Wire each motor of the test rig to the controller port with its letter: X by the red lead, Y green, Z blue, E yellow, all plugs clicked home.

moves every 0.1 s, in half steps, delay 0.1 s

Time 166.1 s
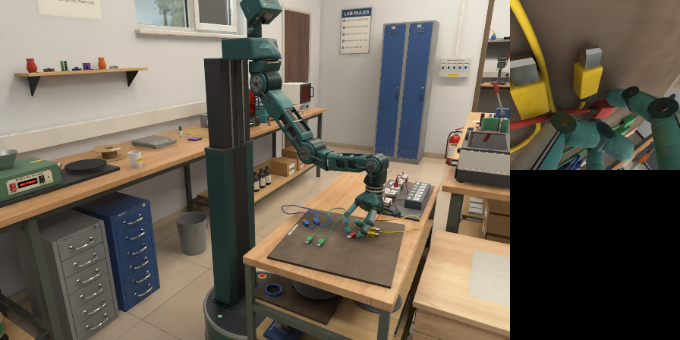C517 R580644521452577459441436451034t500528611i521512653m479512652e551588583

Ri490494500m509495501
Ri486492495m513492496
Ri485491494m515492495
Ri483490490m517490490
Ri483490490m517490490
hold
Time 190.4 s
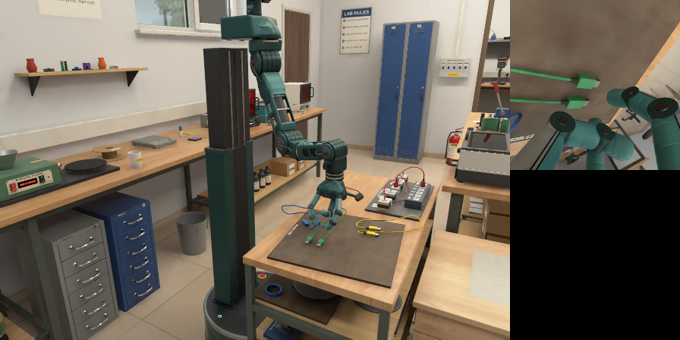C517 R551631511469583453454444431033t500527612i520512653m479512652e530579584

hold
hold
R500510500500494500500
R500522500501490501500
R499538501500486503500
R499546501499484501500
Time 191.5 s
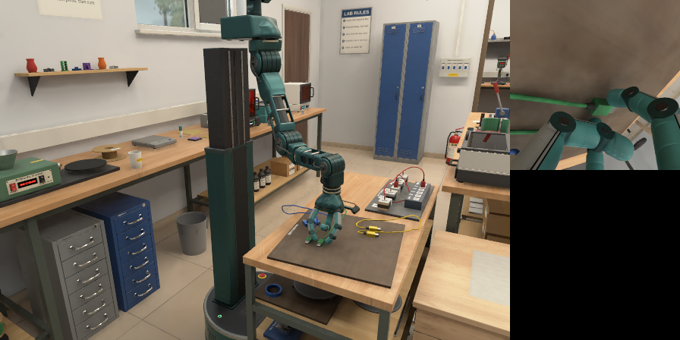C517 R551643511474583450462444426033t500527612i520512653m479512652e529580585

hold
hold
Ri492495500m509495500
Ri485491494m515492494
Ri484491493m515491493
Ri483490490m517490490
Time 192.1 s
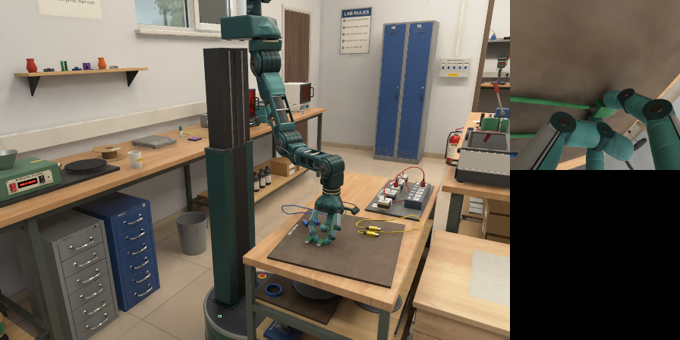C517 R551644511474583450462444426025t500527612i515509652m485509652e529580585

Ri483490489m517490489
hold
hold
hold
Ri484491490
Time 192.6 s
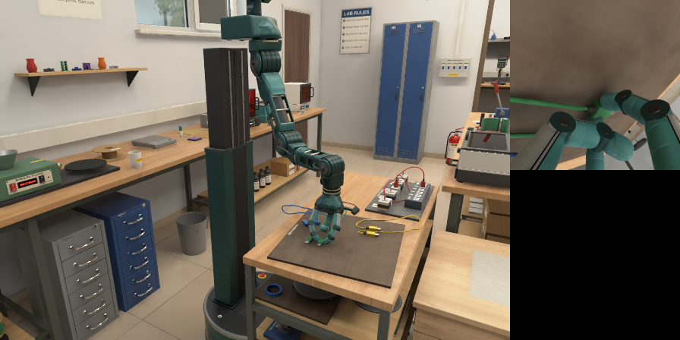C517 R551644511474583450462444426023t500527612i514508651m486508651e529580585

hold
R500500500
hold
R500498500
R500486500
R504470504500500497500
R516452526503498483500
R534440550505498468500
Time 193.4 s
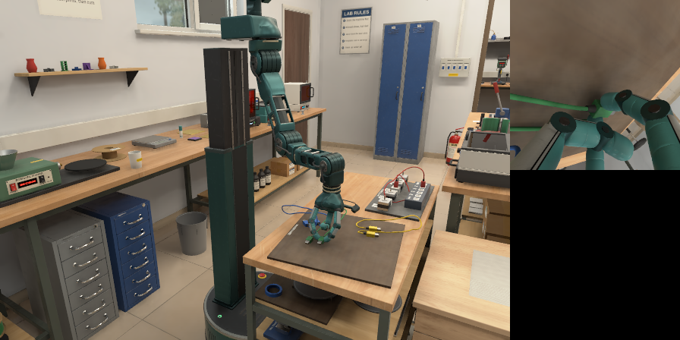C517 R551641511474583450462444426023t500527612i514508651m486508651e529580586

R546442572505498456500
R556452585507496452500
R560458589508496451500
R563458589508496451500
R563460589508496451500
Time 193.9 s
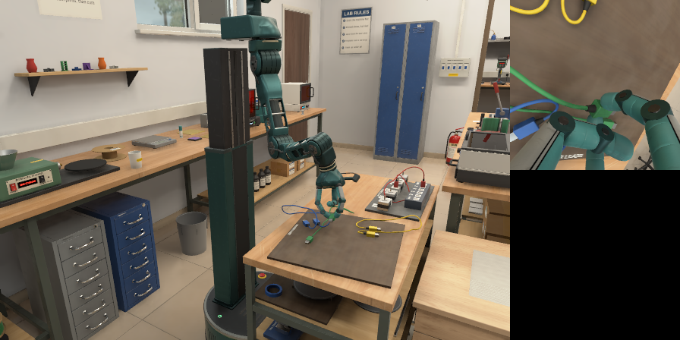C517 R565627531511589455446467422023t500527612i514508651m486508651e521588602

R563460589508496451500
R561460591508496451500
R560462586510496452500
R552468575510496458500
R542474559506496466500
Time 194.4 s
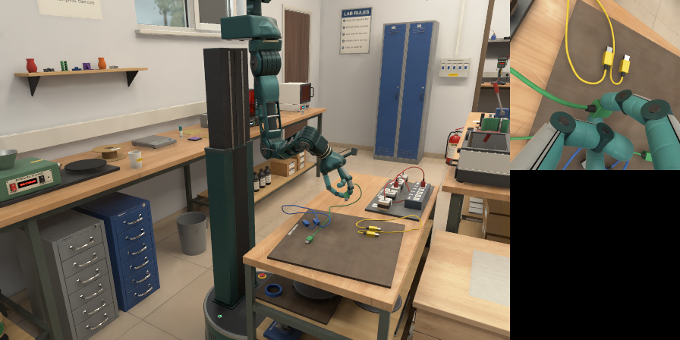C517 R581616554547580463441497419023t500527612i514508651m486508651e513592617

R527482540505498476500
R518488524505498485500
R508496512
hold
hold
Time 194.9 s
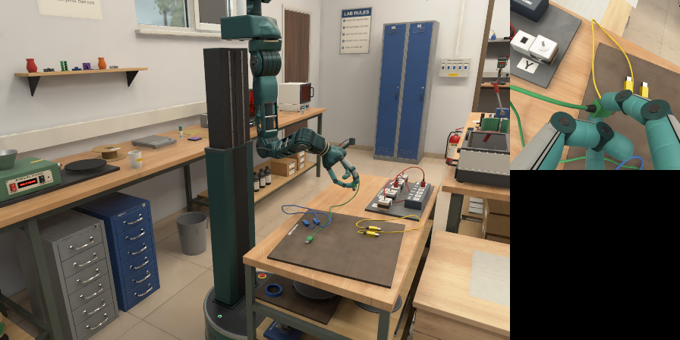C517 R587613562560573466443509419023t500527612i514508651m486508651e511592621

R500500500
hold
R500498500
hold
Re501512499
Re503522494
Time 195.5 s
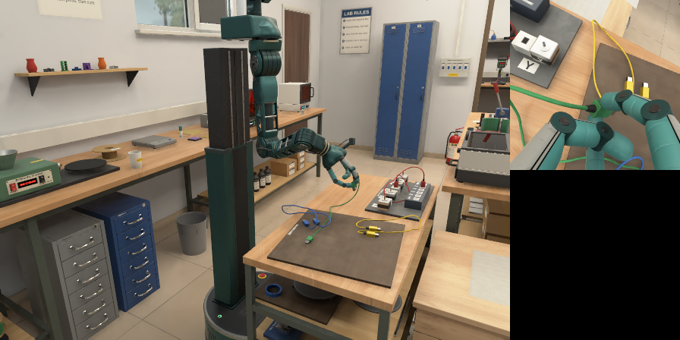C517 R587613562560573466443509418023t500527612i514508651m486508651e511593621

Re506530492
Re506530489
Re507534487
Re509538486
R500498500e509542483
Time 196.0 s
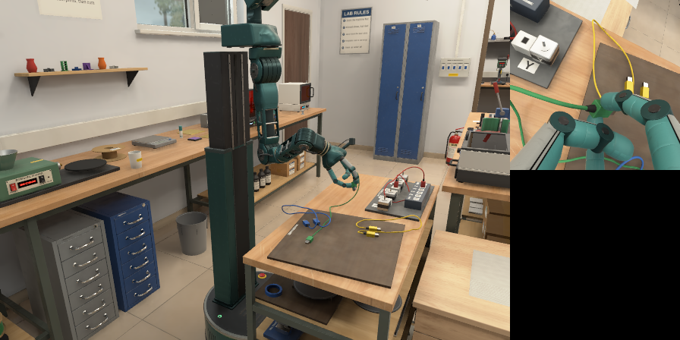C517 R587613562560573466443509418023t500527612i514508651m486508651e512599619

Re512542480
Re513542479
Re512540478
Re513540476
Re513540476
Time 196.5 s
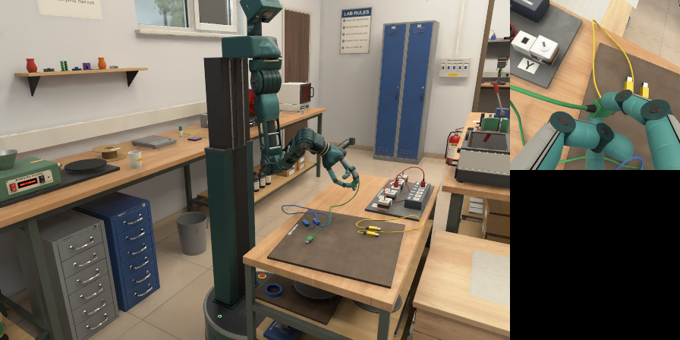C517 R587613562560573466443509418023t500527612i514508651m486508651e515609614

Re515538475
Re515536475
Re516534474
R500502500e515532475
Re512526480
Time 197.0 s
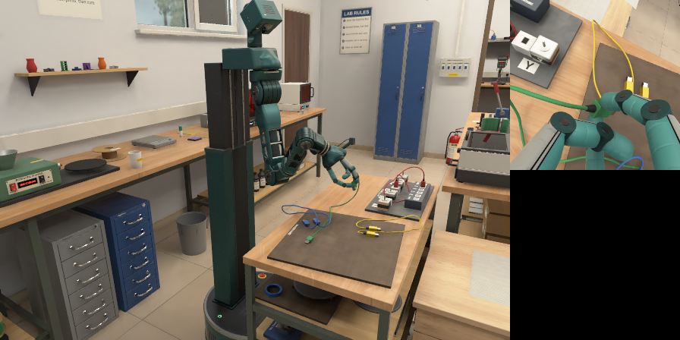C517 R587613562560573466443509418023t500527612i514508651m486508651e520620606

Re509520483
hold
Re504510493
hold
R500502500
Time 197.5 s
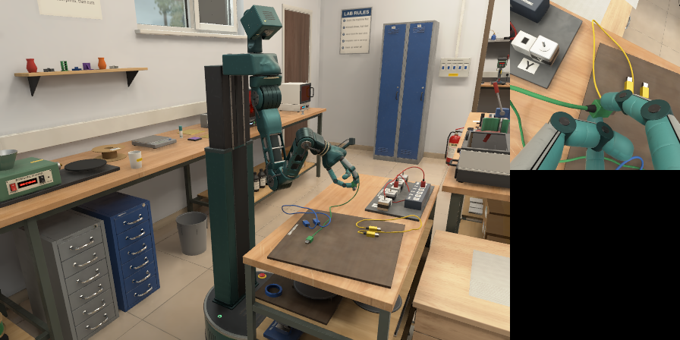C517 R587613562560573466443509418023t500527612i514508651m486508651e521623604

hold
hold
hold
R511500506507498502500
R524500510517494503500
R548498518532486505500
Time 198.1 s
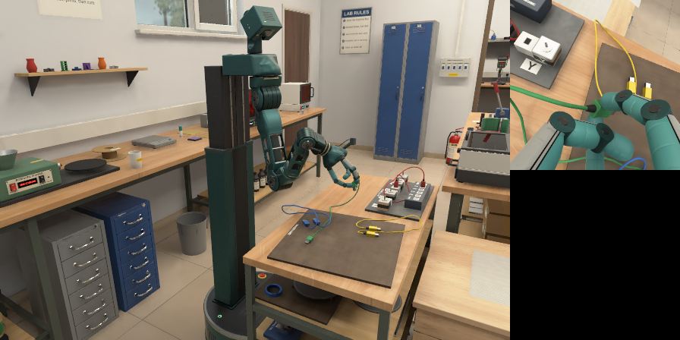C517 R588613563559574469444511418023t500527612i514508651m486508651e522623603

R569498526548480507500
R587498533562474507500
R595500536568472507500
R598500539571472505500
R595502539569474503500
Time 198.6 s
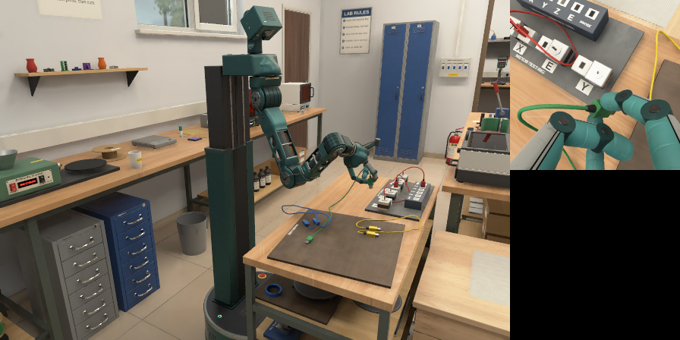C517 R608613572555581519458547422023t500527612i514508651m486508651e535615590

R585512535564476500500
R574522529559478499500
R552538520545484498500
R528550509527492499500
R510548504511496497500
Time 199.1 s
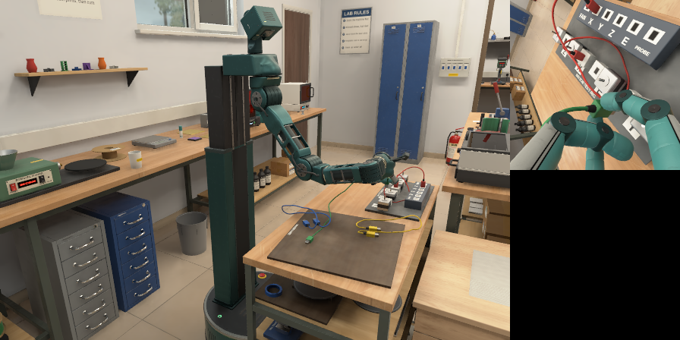C517 R626619581545559566470580449023t500527612i514508651m486508651e549603582

R501534501
R499518501
hold
hold
hold
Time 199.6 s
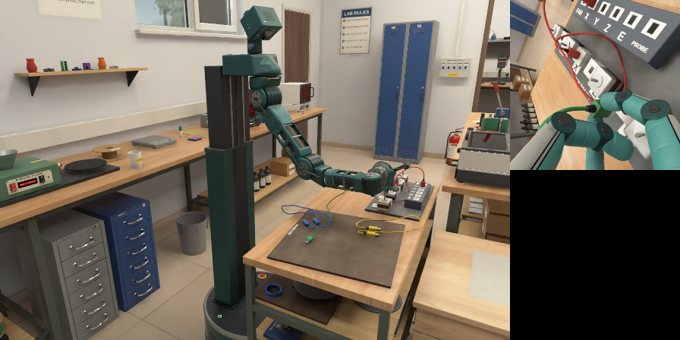C517 R626624581546558567471581450023t500527612i514508651m486508651e550603581

Rt500499504
Rt500487521
Rt500482526
Rt500484521
Rt500491511
hold
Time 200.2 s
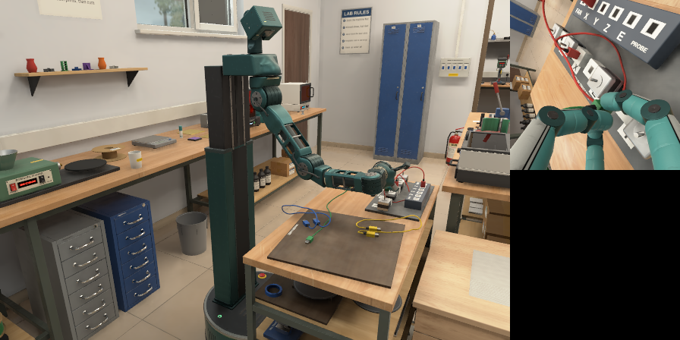C517 R626624581546558567471581450011t500510639i514508651m486508651e550603581

Rt500500498
Rt500496500
hold
Rt500501497
Rt500500497
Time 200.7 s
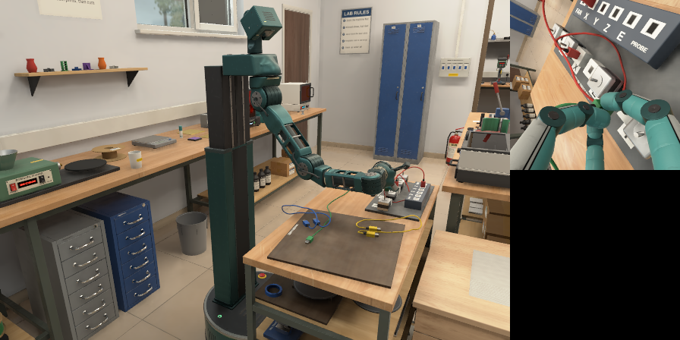C517 R626624581546558567471581450010t500508638i514508651m486508651e550603581

Rt500500497
Rt500503496
R501508499t500503498
R503518497501500501500
R503522497
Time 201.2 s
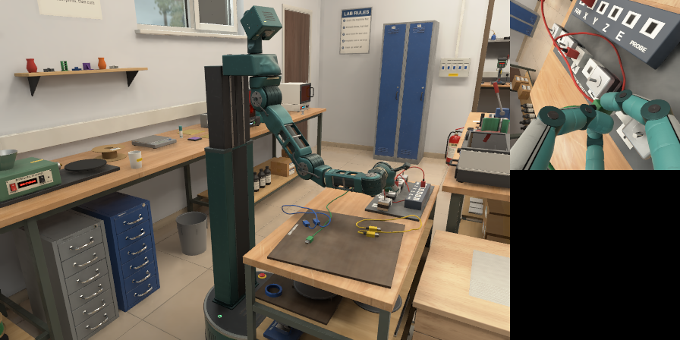C517 R626625581546558567471581450012t500512633i514508651m486508651e550603581

R503520497499500501500
R503516497
R501514499
R500514500
R500514500
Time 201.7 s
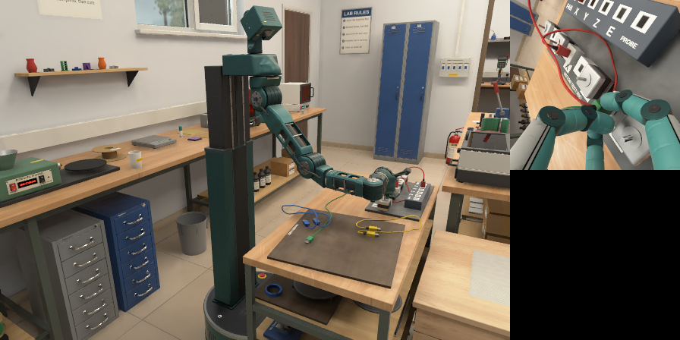C517 R627630580545559567470581449013t500512633i514508651m486508651e551602580

R500512500
R501514501
hold
hold
hold
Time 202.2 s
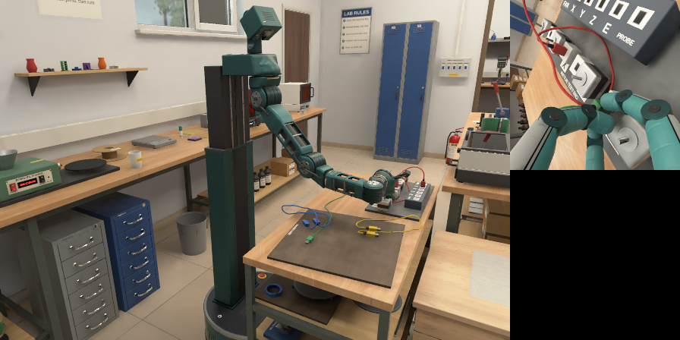C517 R627631580545559567471581449013t500512632i514508651m486508651e551601580

hold
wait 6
R501512501
R501518501
hold
R503514503t500499503
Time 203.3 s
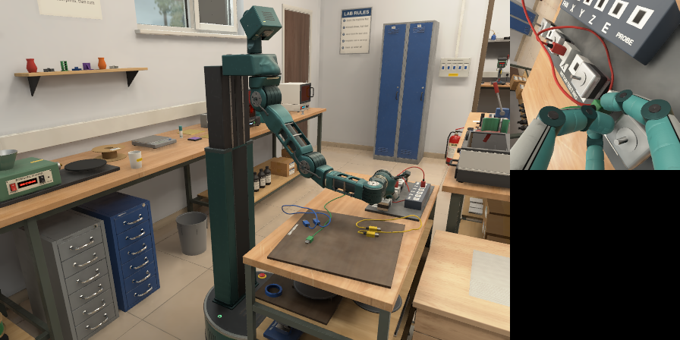C517 R627632580546558567471581449012t500512632i514508651m487508650e551601580

hold
hold
R503520503t500499498
R503526503t500494501
R504528504t500490503
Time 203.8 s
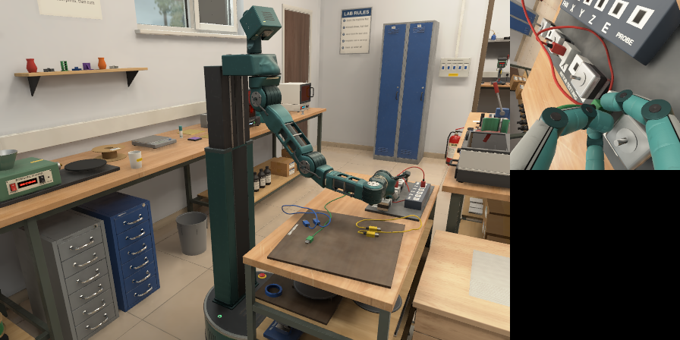C517 R627633581546558567471581449012t500512633i514508651m487508650e552600580

R506526503
R506526503
R506524503
R504518502
R503510500
